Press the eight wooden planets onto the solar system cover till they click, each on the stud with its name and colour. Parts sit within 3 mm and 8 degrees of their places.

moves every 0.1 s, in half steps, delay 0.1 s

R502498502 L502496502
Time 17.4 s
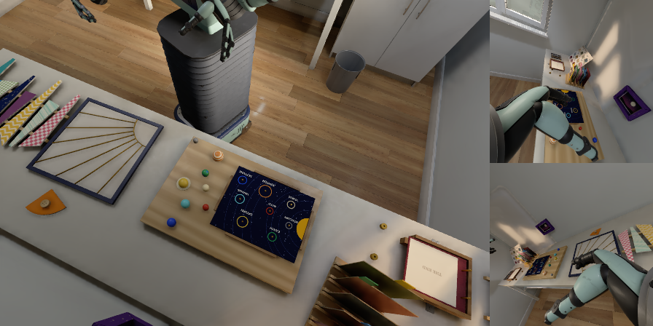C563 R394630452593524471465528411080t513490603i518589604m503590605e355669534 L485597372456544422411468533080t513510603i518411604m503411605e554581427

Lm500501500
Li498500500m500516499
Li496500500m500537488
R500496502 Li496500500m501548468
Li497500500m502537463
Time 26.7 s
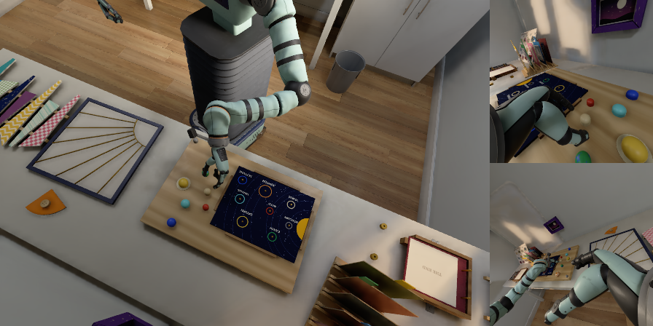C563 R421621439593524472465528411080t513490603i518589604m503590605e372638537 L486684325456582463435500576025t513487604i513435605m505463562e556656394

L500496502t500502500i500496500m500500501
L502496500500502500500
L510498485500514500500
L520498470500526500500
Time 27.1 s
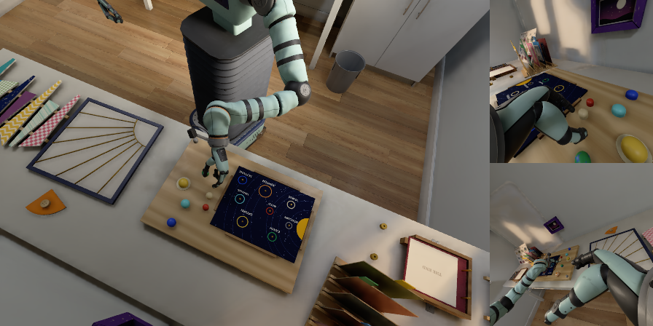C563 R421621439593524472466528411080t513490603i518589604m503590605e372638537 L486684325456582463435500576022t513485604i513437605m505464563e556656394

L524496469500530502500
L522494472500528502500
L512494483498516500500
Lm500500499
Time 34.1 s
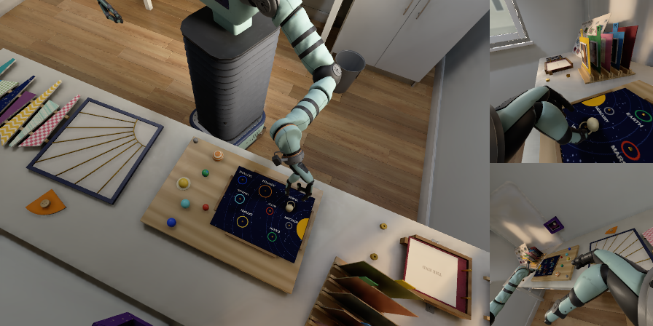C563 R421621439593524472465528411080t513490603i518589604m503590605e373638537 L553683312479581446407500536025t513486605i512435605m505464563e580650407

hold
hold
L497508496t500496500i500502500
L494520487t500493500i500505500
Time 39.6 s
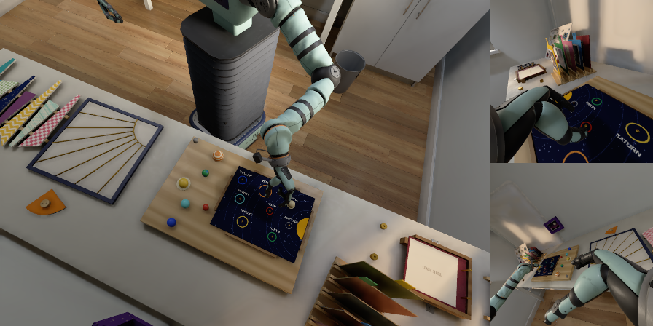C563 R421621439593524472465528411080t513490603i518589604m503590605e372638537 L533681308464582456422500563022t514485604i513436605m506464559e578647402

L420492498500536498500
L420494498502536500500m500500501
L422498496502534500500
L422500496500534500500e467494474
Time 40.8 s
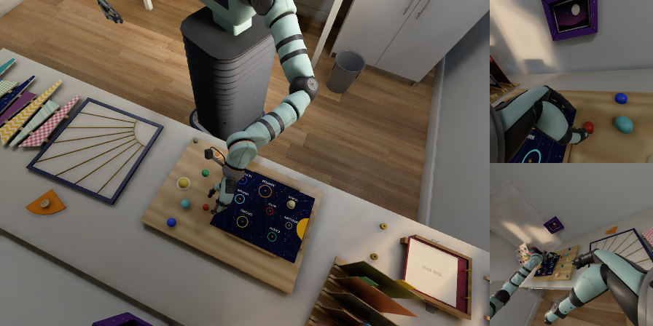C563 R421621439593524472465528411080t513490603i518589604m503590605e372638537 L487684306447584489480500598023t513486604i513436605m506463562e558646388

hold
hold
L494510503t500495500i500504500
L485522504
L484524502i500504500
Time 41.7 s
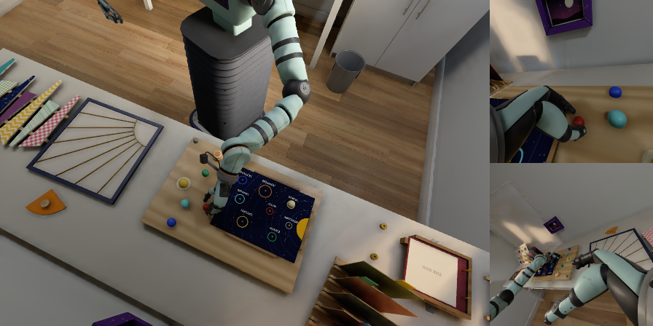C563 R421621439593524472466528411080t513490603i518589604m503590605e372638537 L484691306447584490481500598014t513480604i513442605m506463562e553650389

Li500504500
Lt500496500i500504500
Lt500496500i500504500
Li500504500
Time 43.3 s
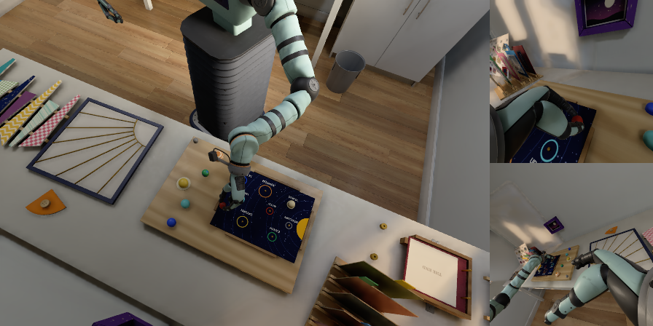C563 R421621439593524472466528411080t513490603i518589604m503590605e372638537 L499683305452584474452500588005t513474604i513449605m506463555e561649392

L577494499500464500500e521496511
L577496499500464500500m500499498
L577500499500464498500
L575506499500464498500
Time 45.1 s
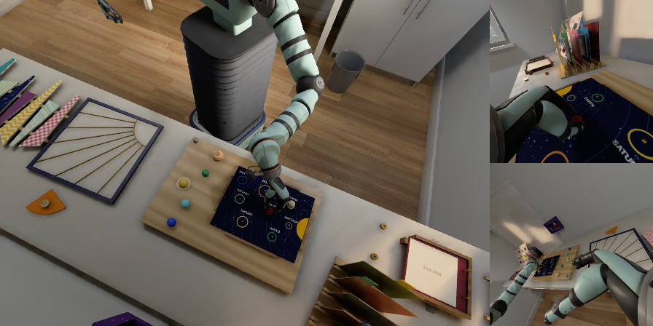C563 R421621439593524472465528411080t513490603i518589604m503590605e372638537 L534689303475584452411500546005t513474604i514450605m506462552e566653398

Lt502489497i501509498
Lt501494498i500504499m500500501
Lt499496499i500504499m500501503
L502500500
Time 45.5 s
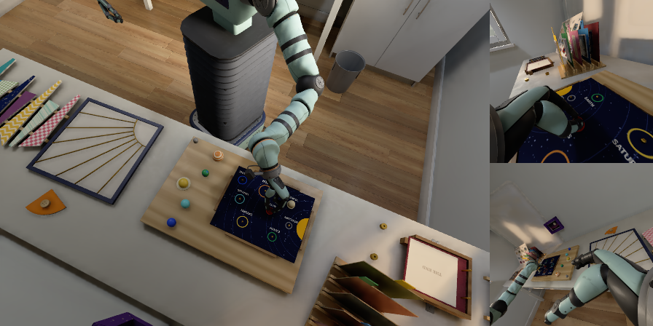C563 R421621440593524472466528410080t513490603i518589604m503590605e373638537 L534689304475584452411500546000t515470603i514452605m506462552e566653398

L502494500
L502490502e503494494
L502490502m500500502e503492494
L500490502i500503499m500500501
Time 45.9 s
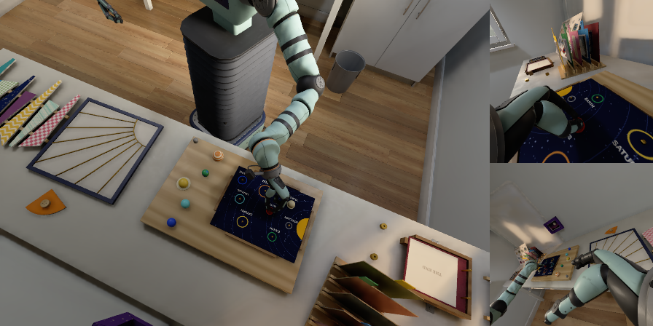C563 R421621439593524472466528411080t513490603i518589604m503590605e372638537 L534688304475584452411500546000t514470603i514453604m506463555e567653397

hold
Lt500497499i501503499m500500498
Lt499503502i499496502m499500506
Lt499501502i500498502
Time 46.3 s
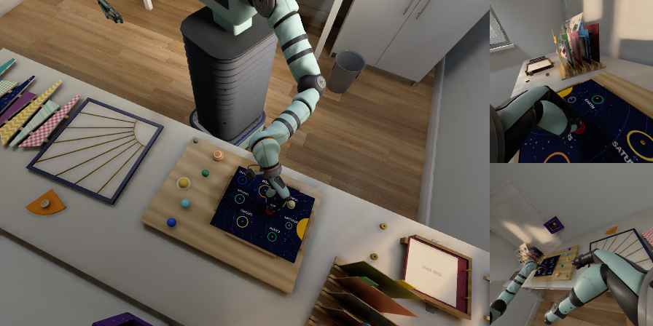C563 R421621439593524472465528411080t513490603i518589604m503590605e372638537 L534687304475584452411500546000t514467603i514456603m506463556e567652397

Lt499500502i499499502
Lt499496500i500503500
Lt500501500i500499500
L501494504t500509500i499491500
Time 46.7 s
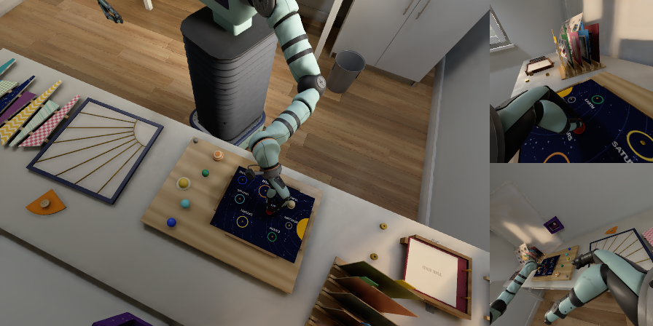C563 R421621439593524472466528411080t513490603i518589604m503590605e372638537 L534687304475584452411500546000t513467605i514455605m505463562e567652397

L501490506t500516500i499484500
L503486508t500516500i499483500
L505484511
L507480511i500494500
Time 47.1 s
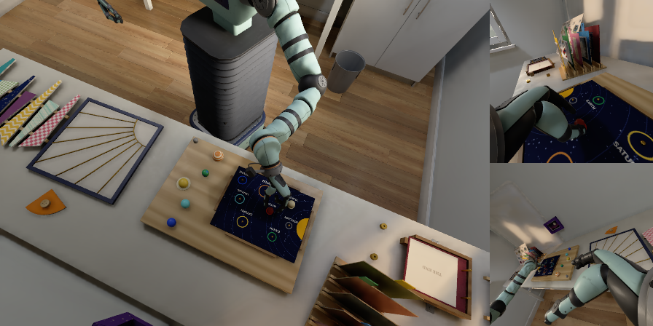C563 R421621439593524472466528411080t513490603i518589604m503590605e372638537 L535686305475584452411500546018t513482605i513439605m505463562e568652397

L507480511
L503486508
hold
hold
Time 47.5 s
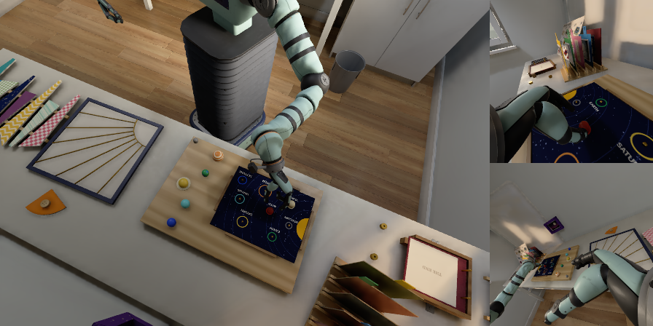C563 R421621439593524472466528411080t513490603i518589604m503590605e372638537 L535683306475584452411500546023t513485605i513436605m505463562e570651398

L498508498t500497500i500502500
L497518496t500494500i500505500
L495520493
L495520493t500495500i500505500
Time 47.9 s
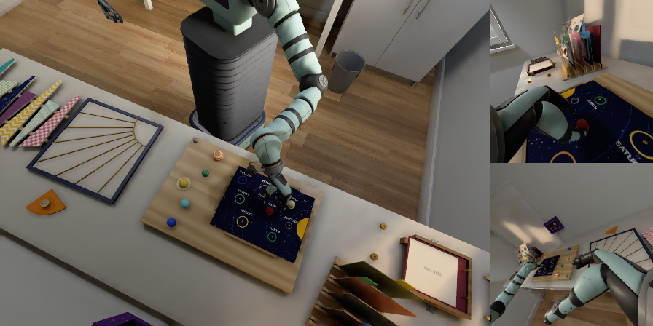C563 R421621439593524472465528411080t513490603i518589604m503590605e372638537 L535686305475584452411500546018t513482605i513438605m505463562e568652398

L496514498t500496500i500505500
L498508500t500496500i500505500
Lt500496500i500505500
Lt500496500i500505500
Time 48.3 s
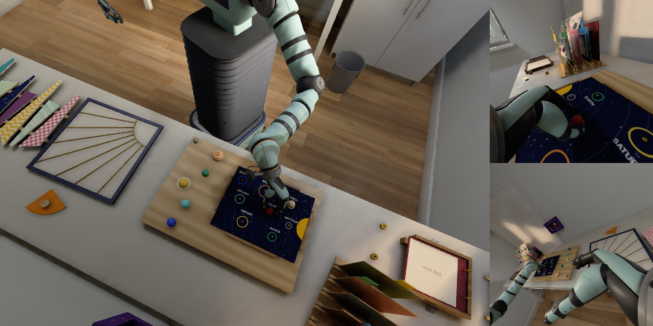C563 R421621439593524472465528411080t513490603i518589604m503590605e372638537 L534690304475584452411500546011t513477605i513444606m505463562e566653398

L500496502t500496500i500505500
Lt500495500i500506500
Lt500497499i500503499
Lt500493497i501508497m500500499
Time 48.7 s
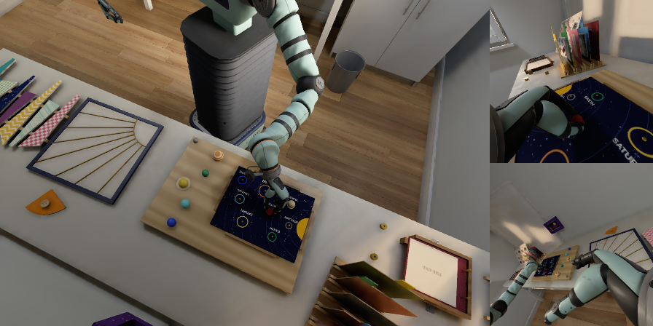C563 R421621439593524472465528411080t513490603i518589604m503590605e372638537 L534690304475584452411500546007t513475605i513447606m505463562e566653398

Lt501488496i502512495m500500497
Lt501487496
hold
Lm500500497
Lt501483495i502515495
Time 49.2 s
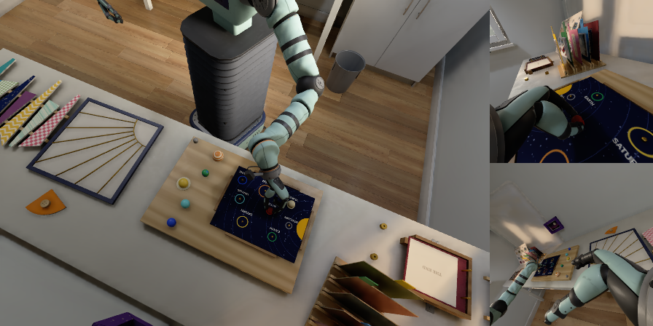C563 R421621439593524472466528411080t513490603i518589604m503590605e372638537 L534690304475584452411500546005t513474604i513449605m505463559e566653398

L502498502t503471487i505526487
L502500502t506460476i509537475m500500497
L500502502t506460475
L500506502t506460475i509537474
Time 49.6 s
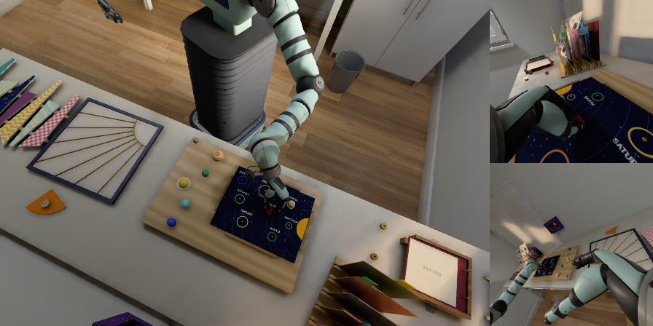C563 R421621440593524472466528411080t513490603i518589604m503590605e372638537 L534690304475584452411500546003t513472604i513450605m505463556e566653398

L500510502m500500498
L502514500m500500498
L502516500
L500518500
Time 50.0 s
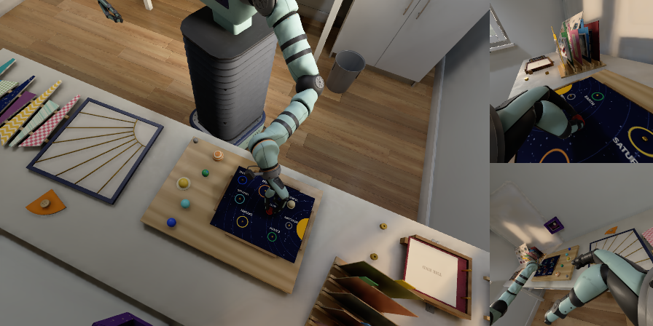C563 R421620440593524472466528410080t513490603i518589604m503590605e372638537 L534690304475584451411500546003t515472604i513449605m505463554e566654398

L500518500t503462476
hold
hold
L500510500t501478491i504522490
L500506500t501500500i500501500
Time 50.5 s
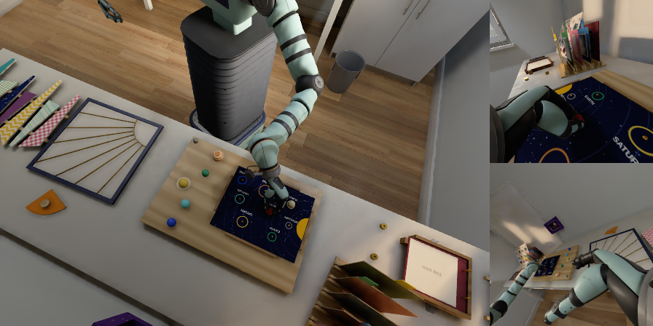C563 R421621440593524472466528410080t513490603i518589604m503590605e372638537 L534690304476584451411501546003t516472604i513449605m505463553e566654398

L500500498t500501500i500499500
L500494500500500502500t500501500i500499500
L493478505500504502500t500501500i500498500e508490499
L484462514500508502500t500501500i500498500e514486500
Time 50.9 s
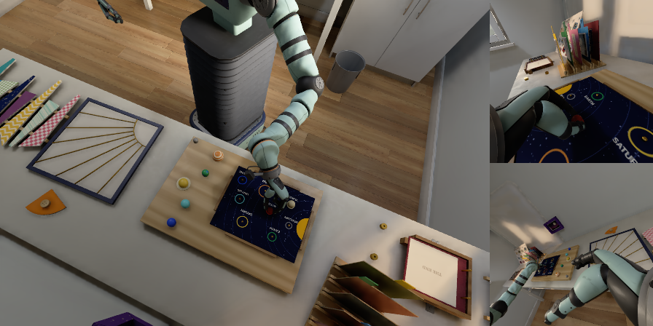C563 R421621439593524472466528411080t513490603i518589604m503590605e372638537 L534690304475584452411500546007t516474604i513446605m505463553e566654398

L464456534498512502500t499508500i500492500m500500502e512494503
L444460549498516502500t498513500i500487500m500501506e507504509
L428470560498518502500i500490500m500501506e499512508
L420480565498520502500t498507500m500501506e493518507
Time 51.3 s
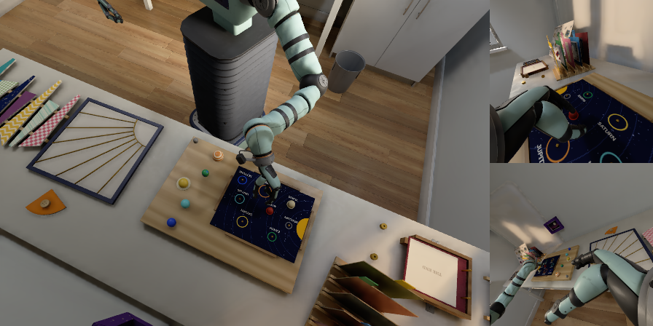C563 R421620439593524472465528410080t513490603i518589604m503590605e372638537 L524682312469583454417500555019t514483604i513437605m505464557e569653399

L417490566498520502500m500500504e485522508
L415496566498520502500e479524507
L415500566500522502500e475526505
L418506564500522502500e471526505
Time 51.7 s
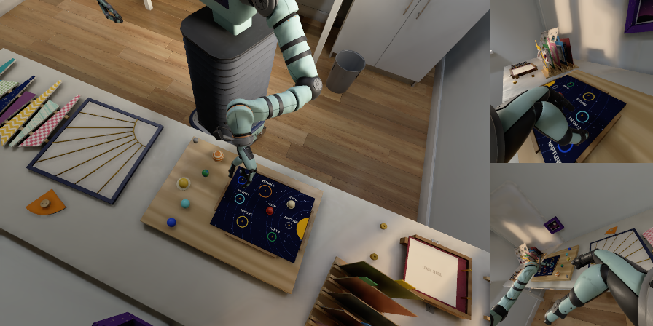C563 R421621439593524472466528411080t513490603i518589604m503590605e372638537 L505680326462582457426500567025t513487604i513434605m505464562e566657401

L422508557498518502500e469524502
L432510548498516502500e469520502
L449512534500512502500e476516501
L467510520500508502500
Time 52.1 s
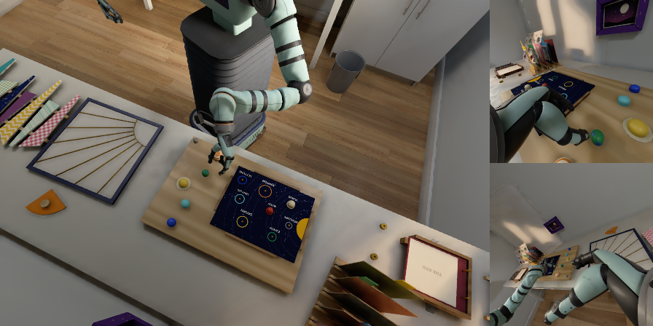C563 R421620439593524472466528411080t513490603i518589604m503590605e372638537 L488683337456581462435501576026t513487604i513434605m505464562e560663402

L483504510500506502500
hold
hold
hold
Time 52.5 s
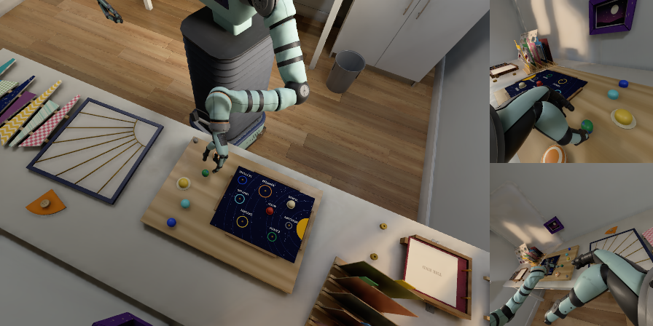C563 R421621439593524472466528411080t513490603i518589604m503590605e372638537 L485684339454581463438500578026t513487604i513434605m505464562e558664402

L494510497t500494500i500505500
L489522493
L487526490i500505500
L487524490t500496500i500505500
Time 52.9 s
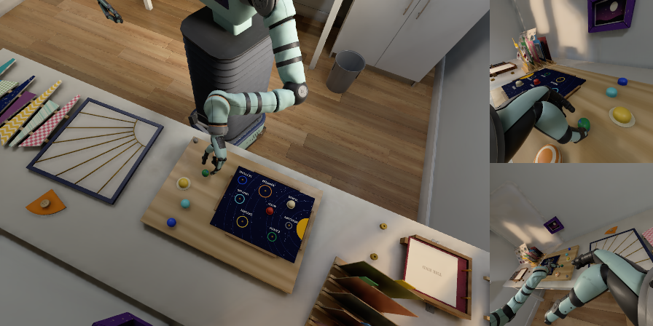C563 R421621439593524472465528411080t513490603i518589604m503590605e372638537 L483688337454581463438500578019t513483604i513438605m505464562e557664402

L491516493t500496500i500505500
L494510497t500496500i500505500
Lt500496500i500505500
Lt500496500i500505500
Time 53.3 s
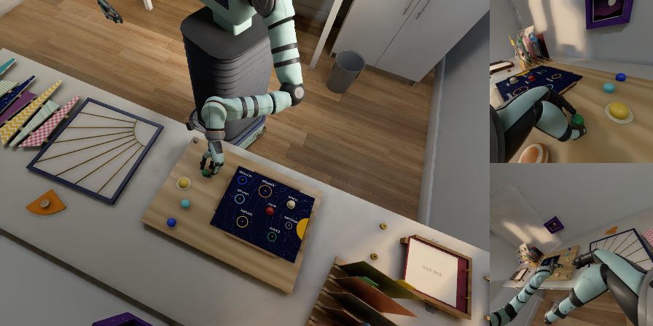C563 R421621439593524472466528411080t513490603i518589604m503590605e372638537 L481692336454581463438500578012t513479605i513444606m505464562e554665401

Lt500496500i500505500
Lt500498499i500503499
Lt500494498i501506498m500500499
Lt500490497i501510496m500500497
Lt500489497i501510497
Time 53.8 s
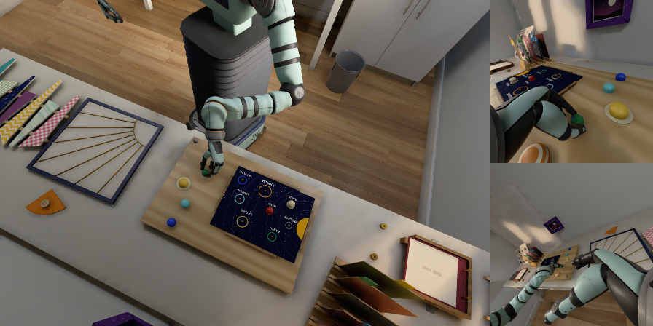C563 R421621439593524472466528411080t513490603i518589604m503590605e372638537 L481692336454581463438500578010t513478604i513446605m505464562e554665401

Lt501489497i501510497m500500497
Lm500500497
Lt501489497i502511497
L502494500m500500497
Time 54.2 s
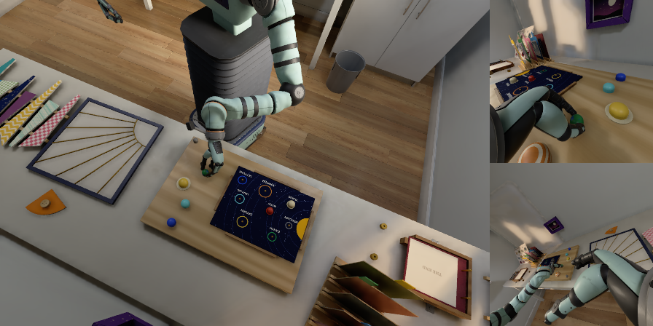C563 R421621439593524472466528411080t513490603i518589604m503590605e372638537 L481692336454581463438500578008t513476604i513447605m505464558e554665401

L507482495500496500500t501488497
L516468486500494500500m500500498e499490488
L532464472500492500500m500500498e508480485
L548464455500488500500e514476486
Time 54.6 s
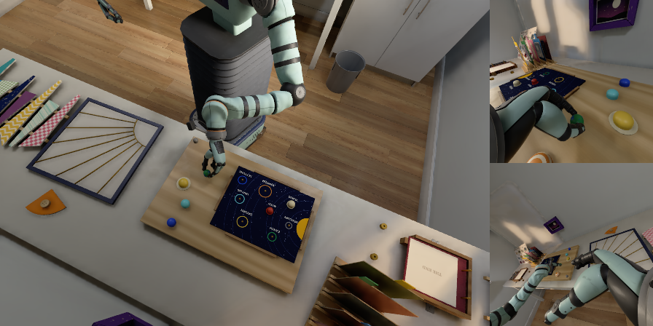C563 R421621439593524472466528411080t513490603i518589604m503590605e372638537 L484688333455581462436500577008t513476604i514447605m505464555e555664400

L559468443500486500500e516474484
L566476438500486500500t501489497m500499499e518474484
L566482436500484500500e516474486
L568486436498484500500e512474485
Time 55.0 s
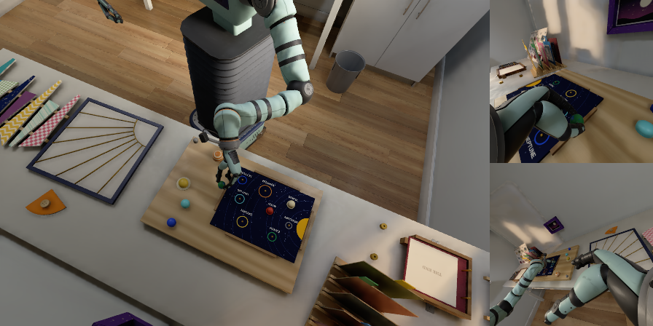C563 R421621439593524472465528411080t513490603i518589604m503590605e372638537 L497682320459581458428499569008t513476604i514447605m505463553e559659397

L568490436498486498500e508474487
L568492438500486500500e502476484
L568494436500484500500e498478484
L566500436498484500500e492480481
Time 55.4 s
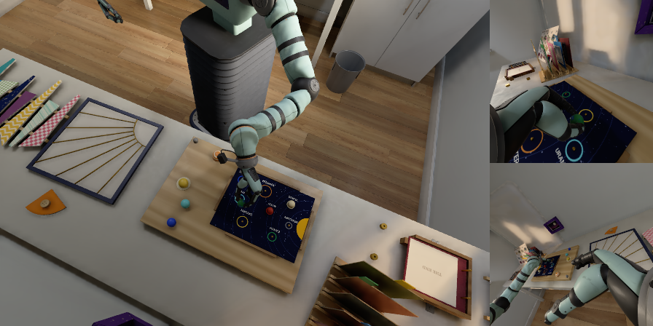C563 R421621439593524472465528411080t513490603i518589604m503590605e372638537 L513681305464581454420499561009t513476604i514447605m505463553e561653394

L566504436498484500500
L566506438498486498500
L559512445498488498500
L550516454500488500500
